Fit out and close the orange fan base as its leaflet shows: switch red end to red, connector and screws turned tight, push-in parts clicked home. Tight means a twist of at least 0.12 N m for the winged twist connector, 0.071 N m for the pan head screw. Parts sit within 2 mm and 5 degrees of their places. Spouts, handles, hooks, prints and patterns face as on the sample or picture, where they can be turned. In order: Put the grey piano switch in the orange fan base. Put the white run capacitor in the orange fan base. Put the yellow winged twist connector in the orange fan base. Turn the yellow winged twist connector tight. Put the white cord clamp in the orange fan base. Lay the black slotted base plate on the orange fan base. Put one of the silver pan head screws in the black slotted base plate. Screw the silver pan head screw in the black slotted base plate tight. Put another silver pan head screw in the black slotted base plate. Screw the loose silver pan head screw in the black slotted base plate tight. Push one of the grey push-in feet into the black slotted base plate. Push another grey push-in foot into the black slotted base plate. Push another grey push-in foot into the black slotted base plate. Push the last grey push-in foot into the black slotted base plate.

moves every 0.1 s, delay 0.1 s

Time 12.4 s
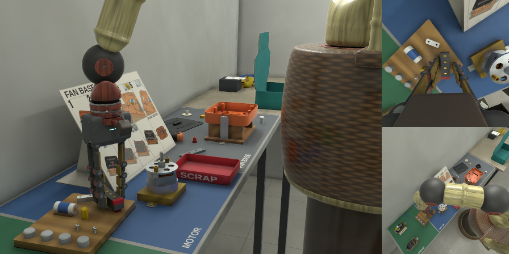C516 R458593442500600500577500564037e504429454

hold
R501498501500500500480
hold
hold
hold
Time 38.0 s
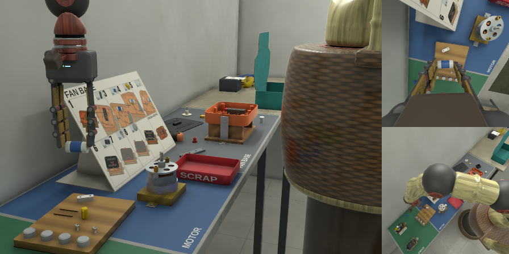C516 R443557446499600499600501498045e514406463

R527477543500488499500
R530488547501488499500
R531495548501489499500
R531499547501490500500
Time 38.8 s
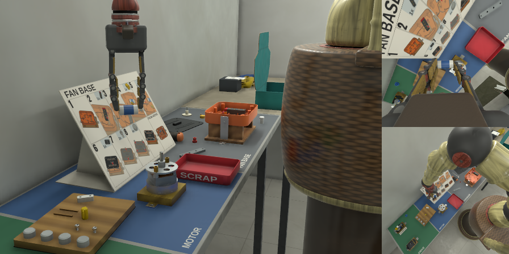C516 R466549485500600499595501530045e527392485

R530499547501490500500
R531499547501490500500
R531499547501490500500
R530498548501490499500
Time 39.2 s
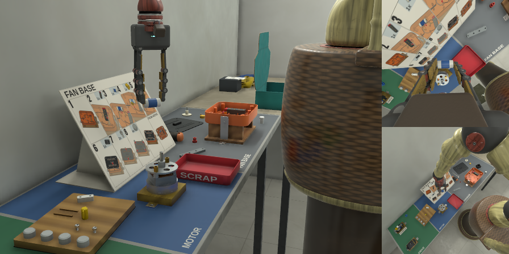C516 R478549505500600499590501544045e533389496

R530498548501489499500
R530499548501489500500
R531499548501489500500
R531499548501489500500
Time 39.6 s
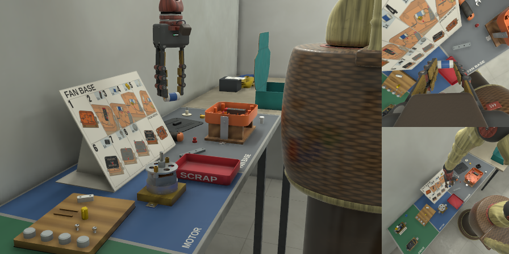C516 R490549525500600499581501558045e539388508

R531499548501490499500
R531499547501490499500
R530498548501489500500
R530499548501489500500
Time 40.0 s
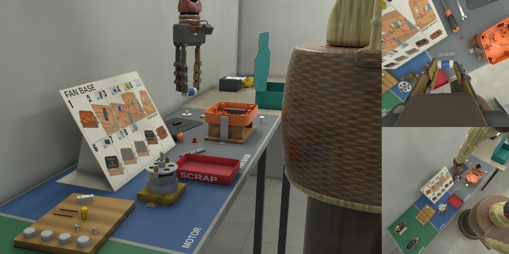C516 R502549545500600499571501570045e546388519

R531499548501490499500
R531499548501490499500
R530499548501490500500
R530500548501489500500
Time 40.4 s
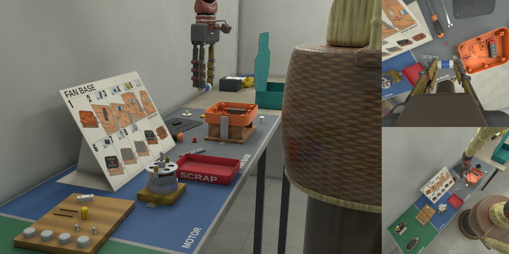C516 R514549565500600498560501580045e553389530

R529503547501488499500
R528511543501488499500
R524520539501489499500
R518531529501490500500
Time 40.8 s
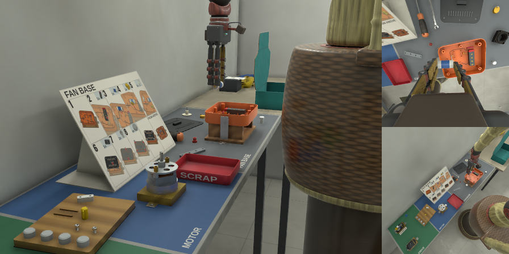C516 R526553585500600498545502589045e558395543

R512537519501491500500
R507536510502494500500
R503530505502497500500
R501521501501499500500
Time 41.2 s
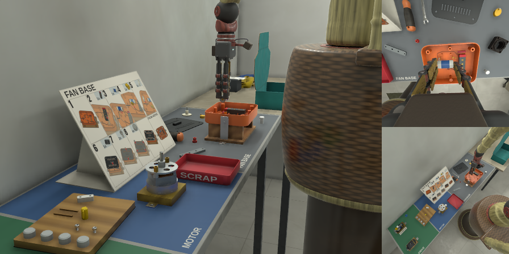C516 R530568593500600499535501594045e556406552

R501514499
R501506499
R501501499
hold
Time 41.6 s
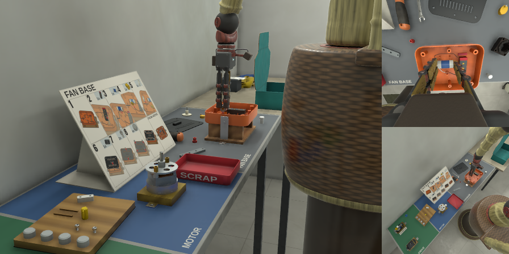C516 R531574593500600499534501594045e556410554

hold
hold
hold
R499498498
R499498497
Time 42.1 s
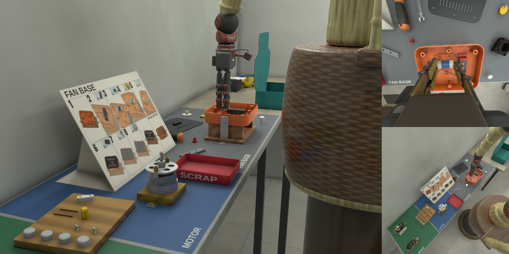C516 R531573593500600499534501594045e555410554

hold
hold
hold
R500502498
R500506498
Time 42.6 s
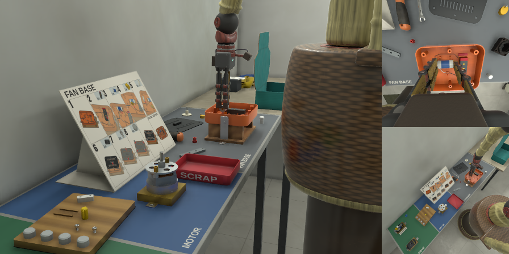C516 R530574593500600499534501594045e555410554

R500509498
R500509499501500500500
R501508499
R501506499
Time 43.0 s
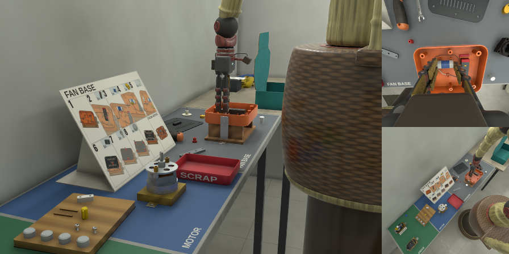C516 R530578592501600499534501594045e554413555

R500502499
hold
hold
R500502498
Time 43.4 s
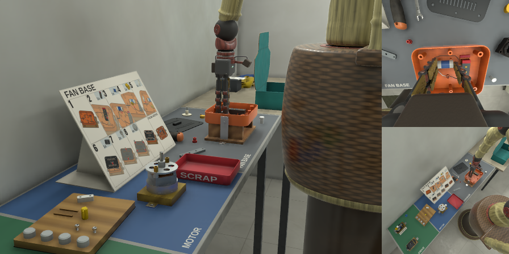C516 R530579592500600500534500594045e554414556

R500505499
R501509499
R501514498
R501517498
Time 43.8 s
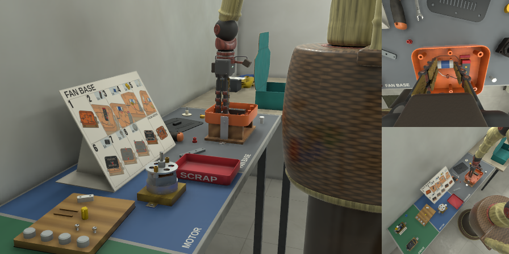C516 R530579592500600500534500594045e553415556

R501518498
R501519498
hold
hold
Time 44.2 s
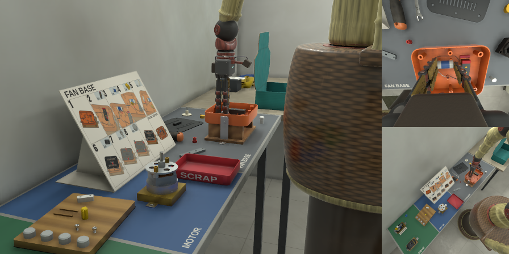C516 R530580592500600500534500594045e553416556

R501516498
R501513498
R501508498
R501503498
R501499498
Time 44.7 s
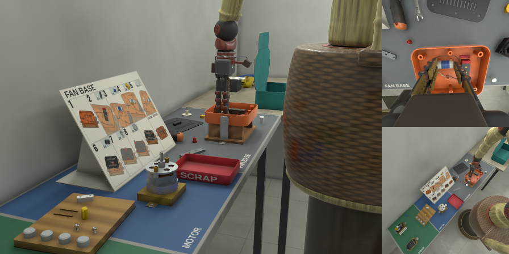C516 R530580592500600499534500594045e553415556

R501497498
hold
hold
R501498498500499500510
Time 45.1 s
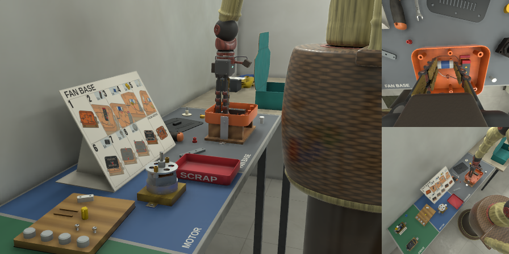C516 R530579592500600500534500594045e554414556

R500499499500500500509
hold
hold
hold
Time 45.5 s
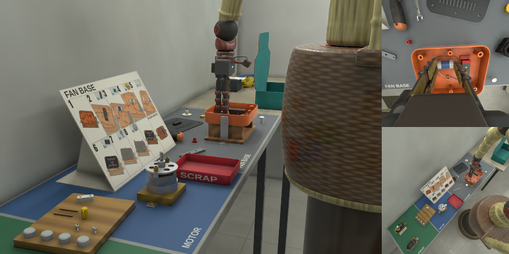C516 R530580593500600499535500594051e554414556

hold
hold
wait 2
R501494498
R501487498
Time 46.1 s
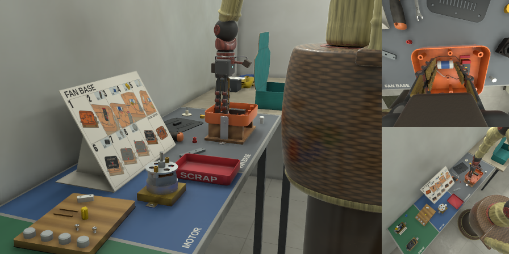C516 R530579592500600499534500594054e554414555

R500477498500499500500
R498469496500498500500
R493466488500495500500
R488467479500491500500
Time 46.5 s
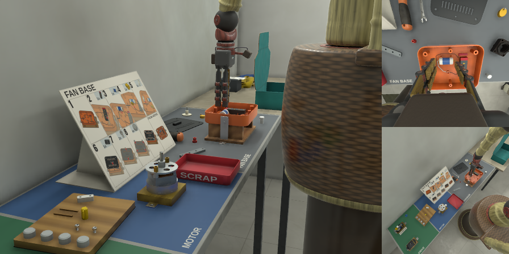C516 R529568591500600500531500595054e556405550

R481476468500487499500
R476487460500484499500
R472495455499483500500
R470497453499484501500
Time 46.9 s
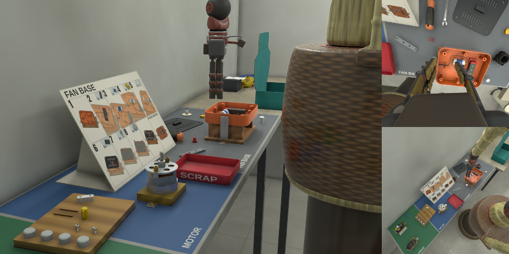C516 R520562575501600500510500600054e551398539

R470498452500485501500
R471499451500485500500
R471499451499484500500
R470499451499484501500
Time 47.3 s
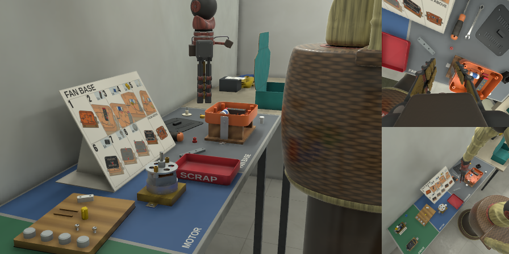C516 R508561555501600500487500599054e542397527

R470499452499485501500
R470499452499485501500
R470499452499485501500
R470498452499485501500
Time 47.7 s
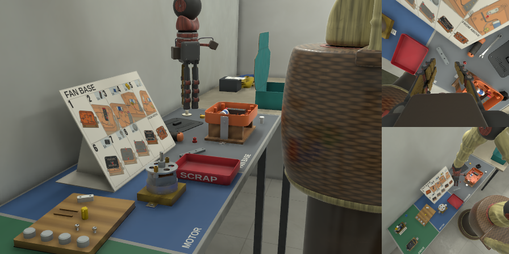C516 R495561534501600501465500594054e534397514

R470498452499485501500
R470499452499484501500
R471499452499484500500
R472499452499484500500
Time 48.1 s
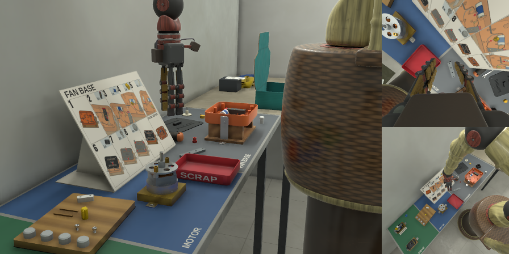C516 R483562514501600501445500583054e527398501

R471498452499483501500
R473499452499482501500
R473498452499482501500
R475499451499482501500
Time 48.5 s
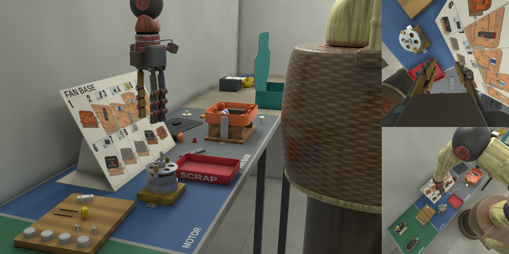C516 R471562493501600501426500567054e522400488

R475498451499484501500
R476498450499487501500
R477498449499488500500
R479499449499488500500
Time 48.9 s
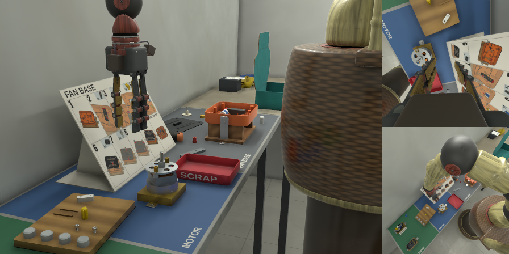C516 R461561472501600501413500550054e518403475

R480499448499487501500
R482499447499486501500
R484500447499484500500
R485504449499484500500
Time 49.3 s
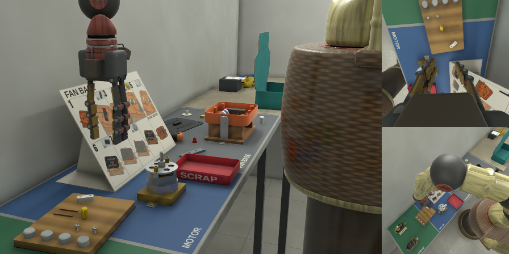C516 R453562449501600501405500531054e515408462

R486513454499484501500
R488521460499484501500
R492526470499486501500
R494526479499489501500
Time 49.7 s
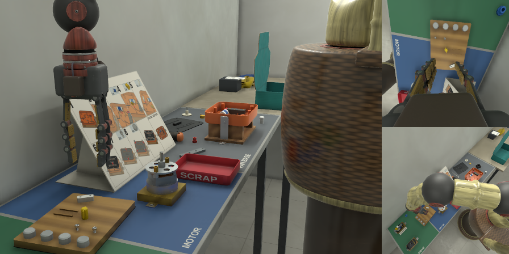C516 R448570432501600501400501508054e511418451

R497520488499492501500
R499512494499495501500
R501504498
hold
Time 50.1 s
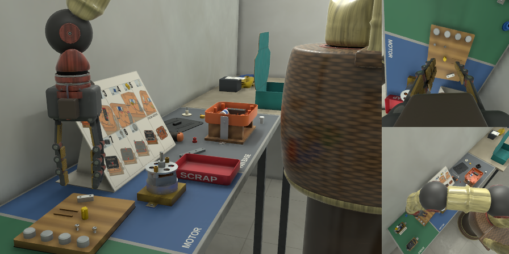C516 R447577428500600500400500500054e509424449

hold
hold
hold
R502498501
R502498502
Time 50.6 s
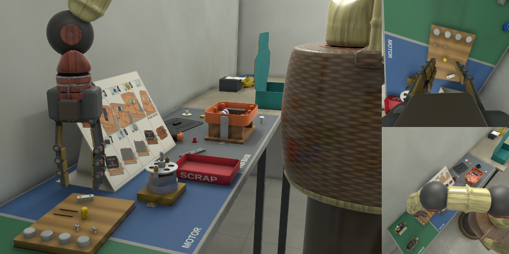C516 R447577428500600500400500500054e509424449

hold
R502498501
Re490502496
hold
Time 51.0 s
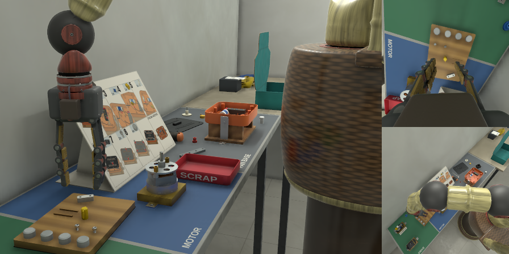C516 R447577429500600500400500500054e509424449

R502500500500500500472
R501503500
R502506501
R502508501
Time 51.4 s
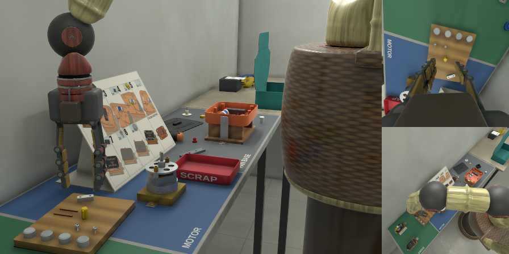C516 R447579429500600500400500500053e508425449

R502509501
R502509500
R501509500500500500500
R501509500
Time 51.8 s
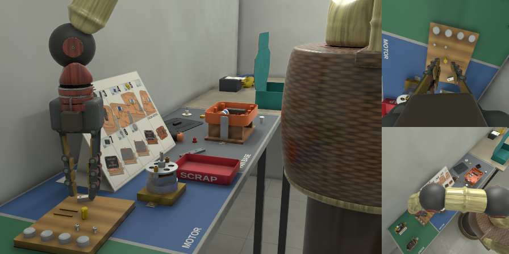C516 R447584429500600500400500500026e506429448

R502509501
R502509501
R502510501
R502512500
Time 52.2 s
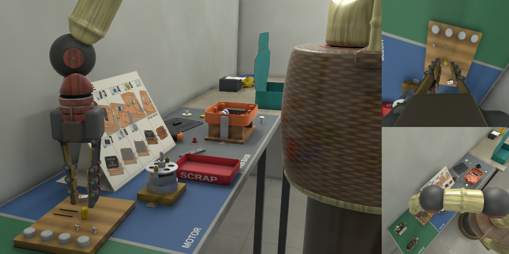C516 R447589429500600500400500500026e505433448

R501512500
R501510500
R501506501
R502502501
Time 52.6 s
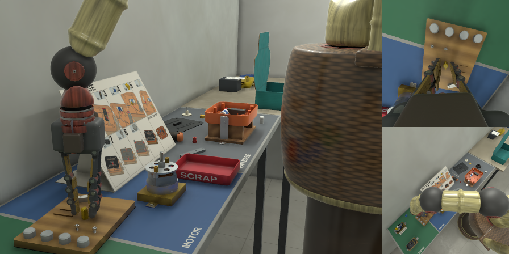C516 R447594429501600500400501500026e504437448

hold
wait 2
R501498500500500500482
hold
hold
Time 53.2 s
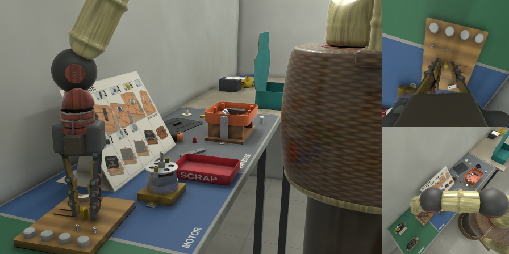C516 R447594429500600500400500500026e504437448

hold
hold
hold
hold
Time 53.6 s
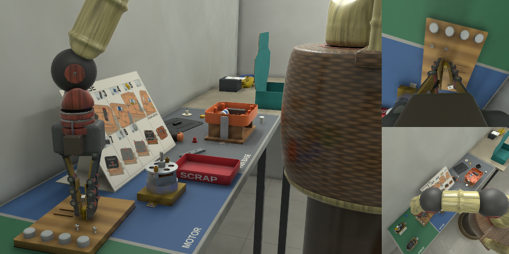C516 R447594429500600500400500500011e504437448

hold
hold
R501498500500500500496
R501495500
R502490500
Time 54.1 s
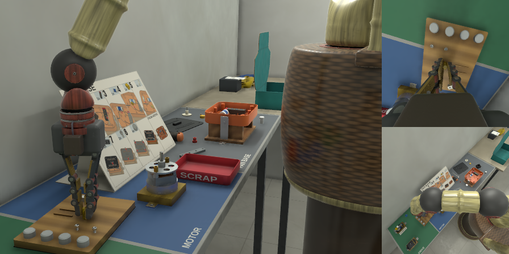C516 R447594429501600500400501500011e504437448

R502481502
R503471505
R504461510500500500504
R506453516500499500500
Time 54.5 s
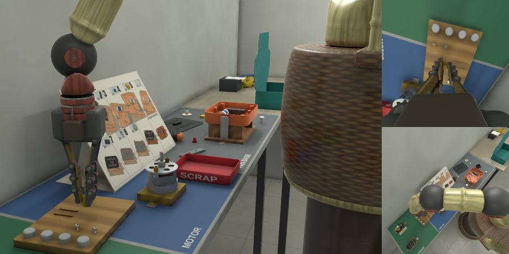C516 R448583431500600500400500500011e507427450

R509451524
R511453532500499499500
R514463540
R516475547500498499500
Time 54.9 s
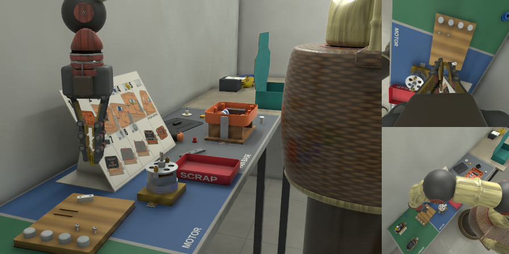C516 R451564443500600499400500499011e514410459

R518487553
R518493555501499500500
R519497555
R520499555501499500500
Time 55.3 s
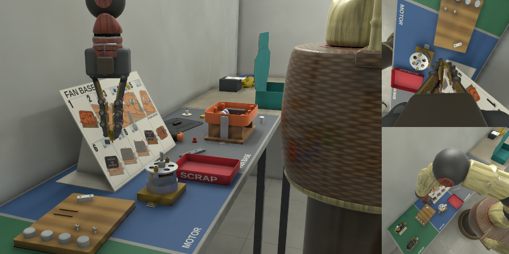C516 R458561466500600499400500497011e517404472

R519499555
R520499555501499499500
R519498555
R519499555501498500500
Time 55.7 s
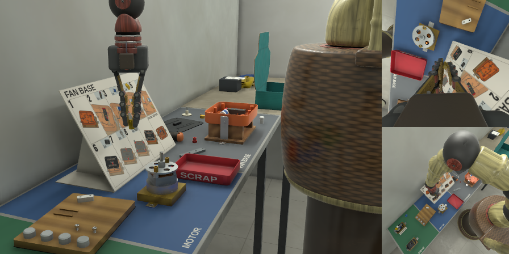C516 R466561489501600499400501496011e520402486

R519499555
R519498555501499500500
R520498555
R520498555501499500500
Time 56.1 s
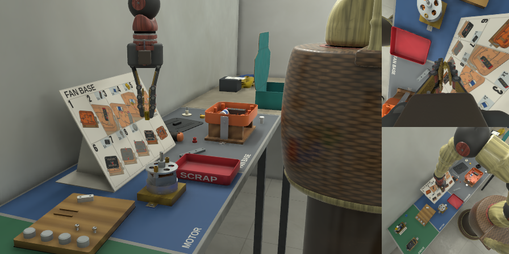C516 R473561512500600499400500494011e524400500

R521499555
R522499554502499500500
R525498553502498500500
R527498552
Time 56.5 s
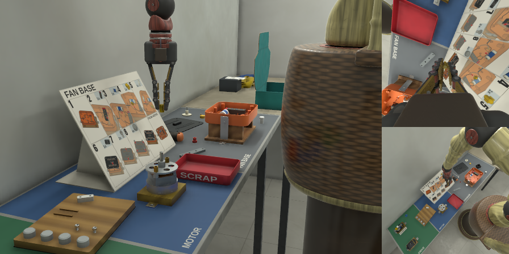C516 R481561535500600499400500492011e529400513

R530498551501499499500
R532499549501499499500
R535498547
R538498545501499500500
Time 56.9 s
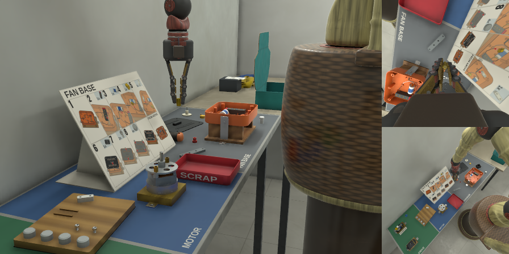C516 R494561555500600499400500490011e537400526

R541498541
R545499537500499499500
R548499533500498499500
R550499530
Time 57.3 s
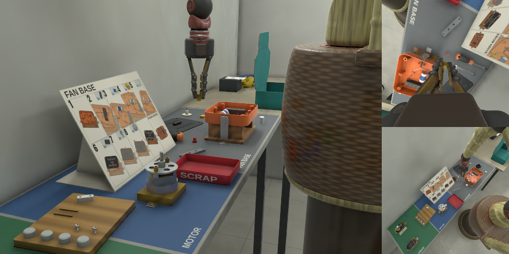C516 R512561572500600499401500488011e547399536

R551499528501499499500
R551499527501499499500
R550501526501499499500
R548506525501499499500
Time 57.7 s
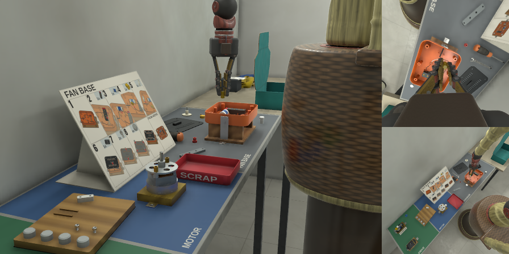C516 R533561584500600499401500487011e559398544

R538514519
R522524510
R508526503
R501520500
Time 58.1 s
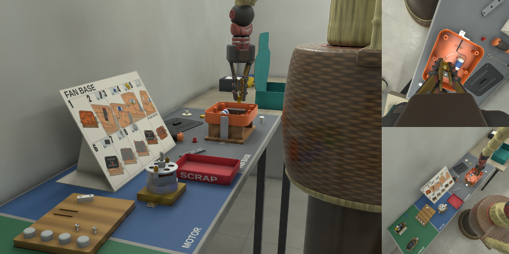C516 R543570590501600499401500486011e563405552

R499510499
hold
R502499498500499500500
hold
